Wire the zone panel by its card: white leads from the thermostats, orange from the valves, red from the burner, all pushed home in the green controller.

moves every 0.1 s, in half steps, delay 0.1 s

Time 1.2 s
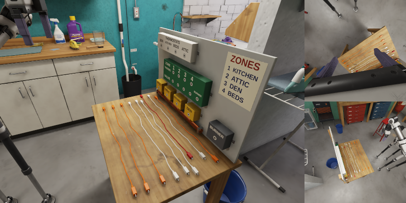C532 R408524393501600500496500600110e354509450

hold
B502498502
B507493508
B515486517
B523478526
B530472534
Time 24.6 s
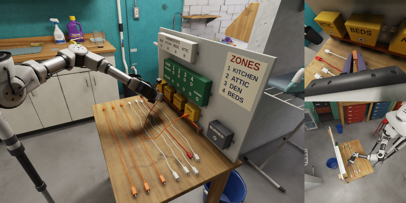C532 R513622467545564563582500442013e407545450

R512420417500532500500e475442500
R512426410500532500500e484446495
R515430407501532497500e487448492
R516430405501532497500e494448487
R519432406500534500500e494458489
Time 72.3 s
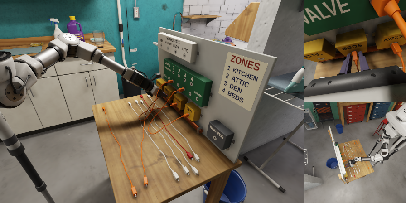C532 R521621472570563534543500410022e401540451

Re476550512
R498502501e470560512
R497502499498500501500e471562509
R499502498
hold
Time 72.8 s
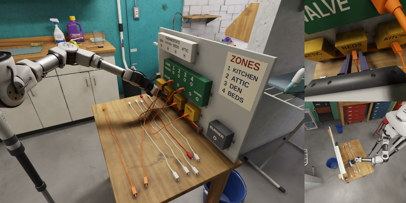C532 R521621472570563533543499410022e396553453

R500502500
R487498493
R471488486500502500500
R446470475501508502500
R427458462501518502500
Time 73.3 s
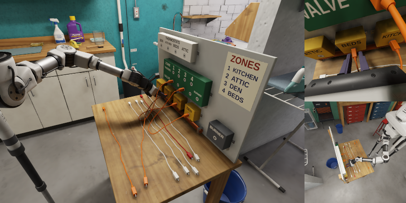C532 R517620470570563533542500409022e390551454

R422454451500528500500
R423458441498534501500e384532497
R428462430498540501500e389544493
R433468420498542501500e416486487
R439468414500542500500e446418481
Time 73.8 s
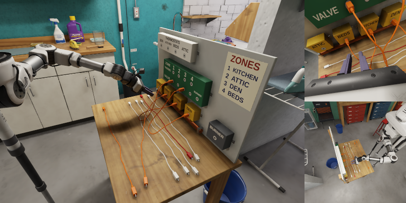C532 R498608455577563513516500401022e364548452

R440474408500542500500
R441476407500542500500
R445478404499542503500
R452484400499542503500
R458488394498542501500
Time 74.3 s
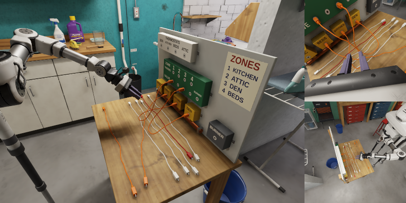C532 R483602431576564485480501402022e354534447

R470494390498542501500
R479500387498542501500
R494506387498542501500
R505512389500540500500
R516518390501540502500
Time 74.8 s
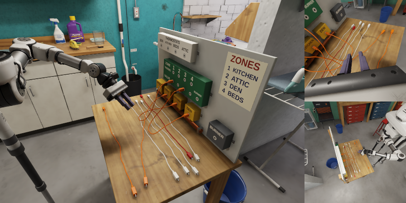C532 R477601403565564459446500416022e356546450

R523524394501540502500
R531526398498542501500
R536528401498542501500
R536530403500540500500
R535534405500540500500
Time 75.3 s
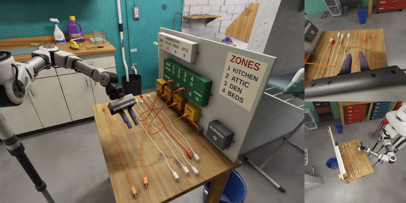C532 R485608376546564438419500441022e383556454

R532540408500540500500
R531548411500540500500
R527558418500538500500
R521568426501538502500
R515566447500528500500
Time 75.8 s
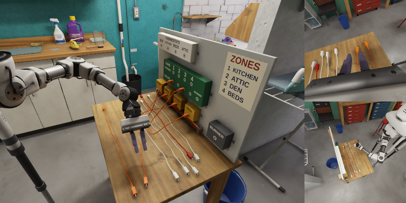C532 R492620354521564426404500473022e411571448

R509556468500514500500
R504536486
hold
hold
hold
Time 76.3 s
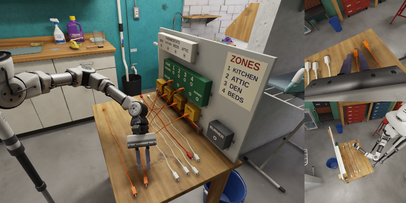C532 R494630347513564424402500482022e416576445

hold
hold
R501506491
R503514482500502500500
R507528475502504499500
R506538473502504499500
